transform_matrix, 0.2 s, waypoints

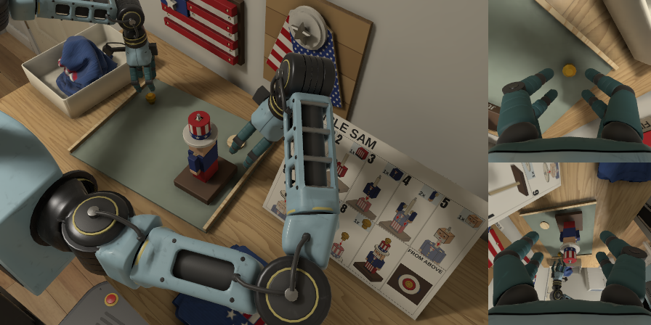R 402 -297 300, 7 37 -93, -99 17 0, 87, tips 19 -52 131, 19 51 131, -19 51 131, -19 -52 132. L 573 173 96, 0 0 -100, 81 58 0, 43, tips 19 29 131, 19 -30 131, -19 -27 131, -19 28 131. Base. Camera -70 -560 935, 51 32 -80, 53 -85 -1
right matrix: -0.156 -0.985 0.066 0.402 -0.913 0.170 0.371 -0.297 -0.376 -0.002 -0.926 0.300; gripper: 0.087; thumb: 0.019 -0.052 0.131; index: 0.019 0.051 0.131; middle: -0.019 0.051 0.131; ring: -0.019 -0.052 0.132
left matrix: -0.580 0.814 0.005 0.573 0.814 0.580 -0.002 0.173 -0.005 0.002 -1.000 0.096; gripper: 0.043; thumb: 0.019 0.029 0.131; index: 0.019 -0.030 0.131; middle: -0.019 -0.027 0.131; ring: -0.019 0.028 0.131
base: 0.000 0.000 0.000

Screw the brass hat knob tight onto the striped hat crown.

right matrix: -0.157 -0.985 0.066 0.402 -0.913 0.170 0.371 -0.297 -0.377 -0.002 -0.926 0.300; thumb: 0.018 -0.051 0.131; middle: -0.019 0.052 0.131; ring: -0.019 -0.051 0.132
left matrix: -0.580 0.814 0.004 0.573 0.814 0.580 -0.002 0.172 -0.004 0.002 -1.000 0.086; gripper: 0.036; thumb: 0.019 0.024 0.131; index: 0.019 -0.025 0.131; middle: -0.019 -0.023 0.131; ring: -0.019 0.024 0.131
